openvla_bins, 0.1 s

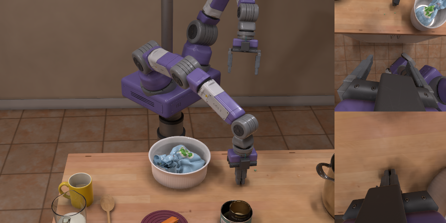R 261 244 1732, 0 87 49, -99 6 -10, 6. L 296 -160 1895, -6 98 19, -99 -8 12, 94. Camera 1159, 0 -84 -54

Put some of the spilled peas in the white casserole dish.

126 118 122 128 128 128 16 128 128 128 128 128 128 254
